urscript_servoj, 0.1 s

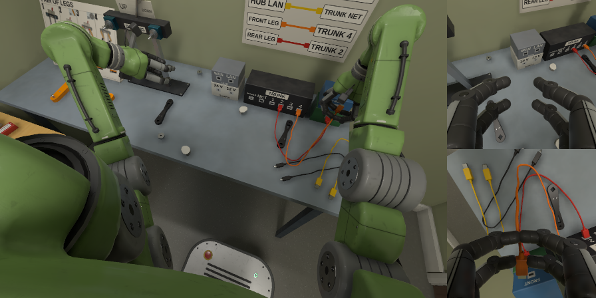R joints -5 31 73 15 76 -165 13, 606 -153 940, 0 1 -100, 38 92 1, 0, tips 18 -7 130, 18 4 130, -18 14 130, -18 -14 130. L joints 43 -10 89 56 93 -129 94, 541 389 1010, 71 -30 -64, -39 -92 0, 30, tips 18 24 146, 18 -23 146, -18 -23 146, -18 24 147. Torso joints 563. Base. Camera 99 26 1396, 50 19 -84, 35 -94 0
servoj([-0.0789, 0.5328, 1.2811, 0.2537, 1.3235, -2.8817, 0.2213]) # right
rq_move(255) # right
set_thumb([0.018, -0.007, 0.130]) # right
set_index([0.018, 0.004, 0.130]) # right
set_middle([-0.018, 0.014, 0.130]) # right
set_ring([-0.018, -0.014, 0.130]) # right
servoj([0.7586, -0.1800, 1.5510, 0.9711, 1.6171, -2.2506, 1.6404]) # left
rq_move(193) # left
set_thumb([0.018, 0.024, 0.146]) # left
set_index([0.018, -0.023, 0.146]) # left
set_middle([-0.018, -0.023, 0.146]) # left
set_ring([-0.018, 0.024, 0.147]) # left
set_torso([0.563])
set_base([0.000, 0.000, 0.0000])

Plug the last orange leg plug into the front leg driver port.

servoj([-0.0345, 0.5107, 1.2015, 0.3414, 1.2630, -2.8245, -0.0558]) # right
set_thumb([0.019, 0.009, 0.117]) # right
set_index([0.018, -0.021, 0.109]) # right
set_middle([-0.018, -0.012, 0.112]) # right
set_ring([-0.018, 0.012, 0.112]) # right
servoj([0.7586, -0.1827, 1.5557, 0.9668, 1.6148, -2.2481, 1.6370]) # left
rq_move(194) # left
set_index([0.018, -0.022, 0.146]) # left
set_middle([-0.018, -0.024, 0.146]) # left
set_base([0.000, 0.000, 0.0001])
